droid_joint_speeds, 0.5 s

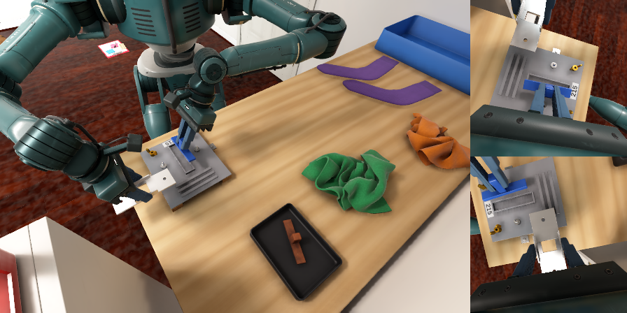R joints 77 35 -71 79 -85 90 -67, 525 -142 88, -10 32 -94, 94 33 1, 49. L joints 85 28 -91 113 -103 62 19, 413 -31 86, 17 -44 -88, -93 -37 1, 15. Torso joints 287. Base. Camera 817 -13 539, -57 18 -80, 27 96 2

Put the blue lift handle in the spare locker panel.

[0.00, 0.00, 0.00, 0.00, 0.00, 0.00, 0.00, 0.66, -0.09, -0.06, -0.04, -0.07, -0.07, -0.08, -0.09, 0.93, 0.000, 0.000, 0.000, 0.000]
